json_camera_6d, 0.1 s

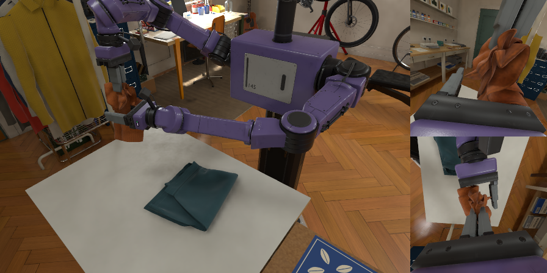R -260 -151 775, 0 87 50, -35 47 -81, 8. L -280 -84 811, -94 -17 31, 35 -58 74, 66. Base. Camera 1567, -5 -80 -60
{"right": {"position": [-0.260, -0.151, 0.775], "rotation": [0.936, 0.172, -0.306, -0.351, 0.468, -0.811], "gripper": 0.008}, "left": {"position": [-0.280, -0.084, 0.811], "rotation": [-0.050, -0.797, -0.602, 0.350, -0.579, 0.737], "gripper": 0.066}, "base": [0.000, 0.000, 0.000]}

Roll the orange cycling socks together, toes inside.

{"right": {"position": [-0.261, -0.166, 0.770], "rotation": [0.936, 0.169, -0.308, -0.351, 0.385, -0.854], "gripper": 0.004}, "left": {"position": [-0.280, -0.084, 0.810], "rotation": [-0.050, -0.797, -0.602, 0.349, -0.579, 0.737], "gripper": 0.066}, "base": [0.000, 0.000, 0.000]}
